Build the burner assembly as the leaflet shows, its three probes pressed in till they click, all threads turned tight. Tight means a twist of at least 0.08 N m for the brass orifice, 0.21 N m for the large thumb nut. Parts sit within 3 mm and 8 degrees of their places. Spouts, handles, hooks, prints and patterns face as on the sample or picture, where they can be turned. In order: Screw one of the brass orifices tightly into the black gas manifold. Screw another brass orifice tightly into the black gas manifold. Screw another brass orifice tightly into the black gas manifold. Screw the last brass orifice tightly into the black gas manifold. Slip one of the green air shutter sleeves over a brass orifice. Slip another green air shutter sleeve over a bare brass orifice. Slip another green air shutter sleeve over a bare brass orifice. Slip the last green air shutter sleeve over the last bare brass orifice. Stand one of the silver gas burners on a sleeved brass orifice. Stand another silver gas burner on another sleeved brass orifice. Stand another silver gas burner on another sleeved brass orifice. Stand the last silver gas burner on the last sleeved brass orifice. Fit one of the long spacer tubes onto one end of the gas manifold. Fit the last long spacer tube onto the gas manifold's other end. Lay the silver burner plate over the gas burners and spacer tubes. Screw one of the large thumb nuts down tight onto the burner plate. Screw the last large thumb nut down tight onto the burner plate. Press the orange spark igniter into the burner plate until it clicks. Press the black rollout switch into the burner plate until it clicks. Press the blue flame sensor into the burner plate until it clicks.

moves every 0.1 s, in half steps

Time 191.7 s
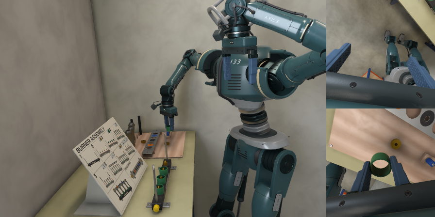C513 R499623644500600500446500584037e539532696 L556536474500600500460500592110e614515443

R473454400
R479454399
R485454399
R491456398
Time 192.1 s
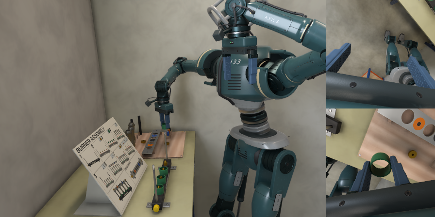C513 R494613623500600500446500584037e523542690 L556536474500600500460500592110e614515443

R494456396
R494456394
R495460392e408524415
R495468392
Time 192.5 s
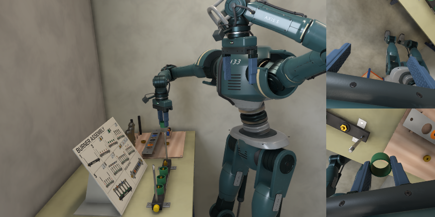C513 R493604600500600500446500584037e503550675 L556536474500600500460500592110e614515443

R495482390
R497500393
R498526414
R497550438
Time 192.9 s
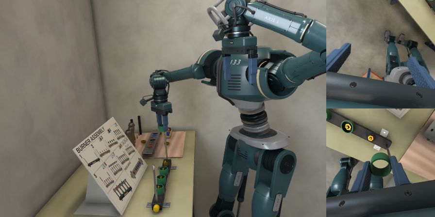C513 R492604579500600500446500584037e489555653 L556536474500600500460500592110e614515443

R498580461
R499600475
R499610484
R500606490
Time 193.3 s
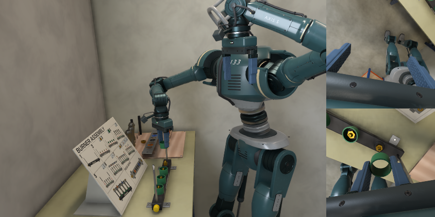C513 R492623572501600500446500584037e489564647 L556536474500600500460500592110e614515443

R501580496
R500552500
R500524500
hold
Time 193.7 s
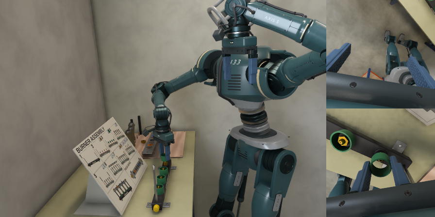C513 R492636572500600500446500584037e491570646 L556536474500600500460500592110e614515443

hold
hold
R500510502
R500522502
R502530500
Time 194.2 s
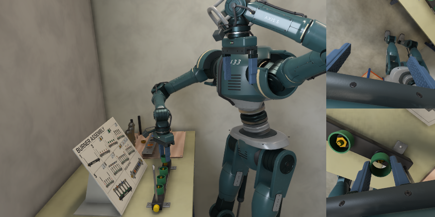C513 R492637572500600500446501584037e492571646 L556536474500600500460500592110e614515443

R500528500
R500522500
R500516500
R500510500
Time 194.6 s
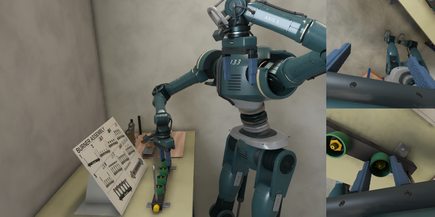C513 R492643572500600500446501584037e492573645 L556536474500600500460500592110e614515443

hold
hold
R500502500500500500512
hold
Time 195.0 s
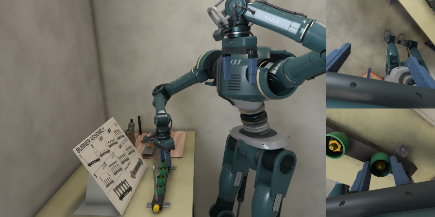C513 R492644572500600499446501584042e493573645 L556536474500600500460500592110e614515443

hold
hold
hold
hold
R500484500
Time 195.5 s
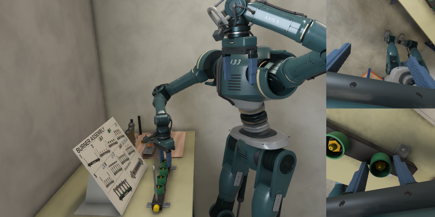C513 R492644572500600500446501584049e493573645 L556536474500600500460500592110e614515443

R498466500e491478504
R493440505
R489422514500500498509
R470422532
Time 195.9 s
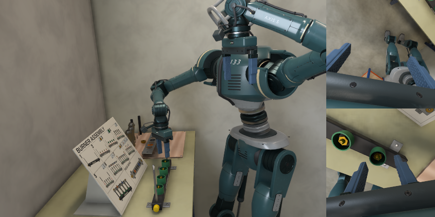C513 R491632573500600499446501584052e491567647 L556536474500600500460500592110e614515443

R453434549
R437454562
R430470569
R427478572
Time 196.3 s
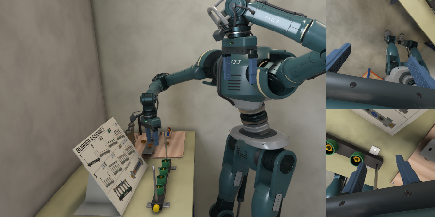C513 R476621587501600499446501584058e493559658 L556536474500600500460500592110e614515443

R429480573
R429480573
R427480572
R427482572
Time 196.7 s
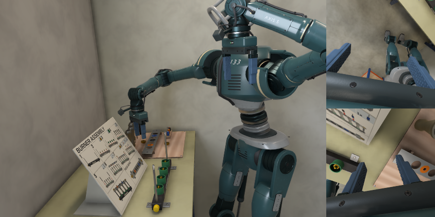C513 R461616603501600499446501584058e497554667 L556536474500600500460500592110e614515443

R429484573
R429486573
R429488573
R435490566
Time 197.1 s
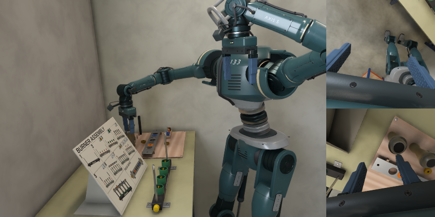C513 R446613619500600499446501584058e499552670 L556536474500600500460500592110e614515443

R445496556
R466508534
R487518514
R497514503
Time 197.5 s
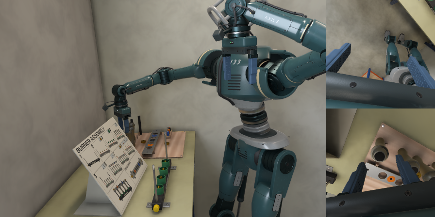C513 R439615625500600499446501584058e499552669 L556536474500600500460500592110e614515443

hold
hold
hold
R501514496
R499528494500498502500e498500498
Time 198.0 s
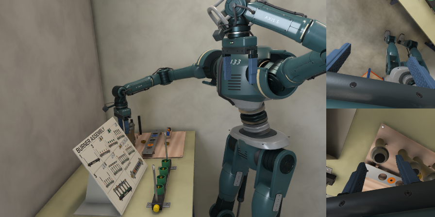C513 R439617624500600500445500584058e499553669 L556536474500600500460500592110e614515443

R499544496
R498548498
R502544500
R502532500
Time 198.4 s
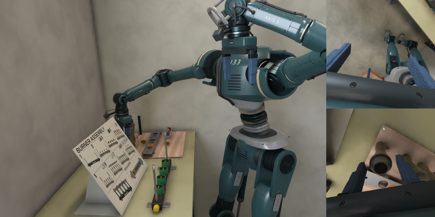C513 R439627624499600499445500583058e498555668 L556536474500600500460500592110e614515443

R500518500
R500508500
R500502500
hold
R500500500500500500460
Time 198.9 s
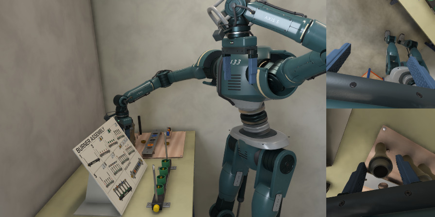C513 R439628624499600499445500583058e498556667 L556536474500600500460500592110e614515443

R500500500500500500460
R500500500500500500460
R500500500500500500460
R500500500500500500490
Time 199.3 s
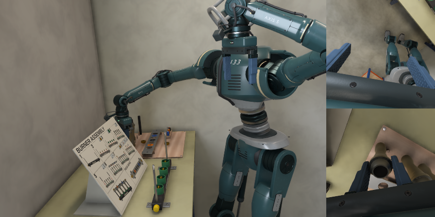C513 R439628624499600499445500583041e498556667 L556536474500600500460500592110e614515443

R500500500500500500490
R500500500500500500490
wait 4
R500484500
R500464498
R502436492
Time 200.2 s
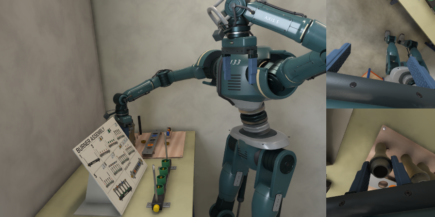C513 R439625624499600499445500583041e498555668 L555536474500600500460500592110e614515443

R505412485
R510400472
R514400462
R517402459
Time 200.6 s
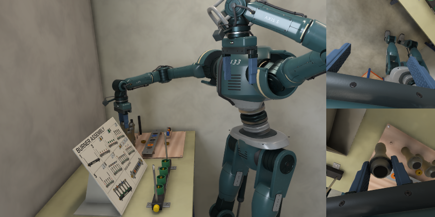C513 R441605619499600499445500583041e498549668 L556536474500600500460500592110e614515443

R517402459
R517404459
R518406457
R519420449
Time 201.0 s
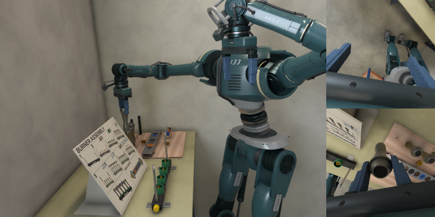C513 R445585610499600499445500583041e494544665 L556536474500600500460500592110e614515443

R523440442
R528470428
R532496419e476492458
R536516410e478502452
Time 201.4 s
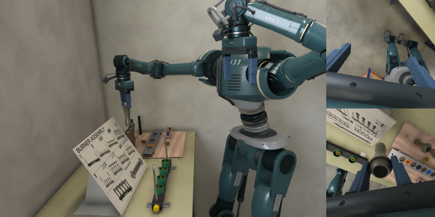C513 R451577595499600499445500583041e489541656 L556536474500600500460500592110e614515443

R539528406e477512446
R539534404e478512442
R539536404e479514436
R537534406
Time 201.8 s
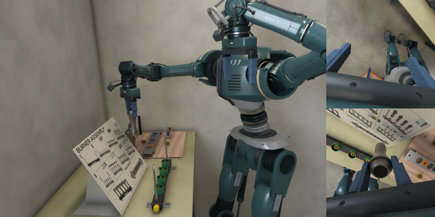C513 R459584575500600499445500583041e484544643 L556536474500600500460500592110e614515443

R537536406
R539536406
R539536406
R537534406
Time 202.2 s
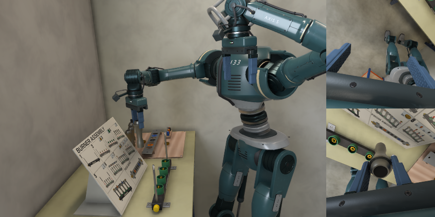C513 R467591554500600500445500583041e482547627 L556536474500600500460500592110e614515443

R539536406
R539536406
R539534406
R539534406
